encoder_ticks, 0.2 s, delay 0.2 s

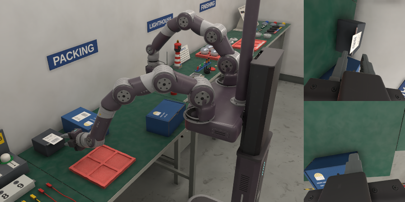R joints -1 32 24 81 0 42 -1, 510 -178 188, 1 0 -100, 4 -100 0, 0. L joints 33 66 28 61 -45 -51 108, 648 422 107, 94 -5 -34, 34 -2 94, 32. Torso joints 774. Base. Camera -324 1160 911, 47 -74 -47, -85 -52 -3
2033,2417,2324,2968,2045,2524,2036,0,2422,2800,2361,2745,1537,1471,3281,32,774,0,0,2048

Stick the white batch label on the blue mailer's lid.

2033,2418,2324,2967,2045,2525,2036,0,2410,2848,2327,2697,1529,1500,3310,32,774,0,0,2048
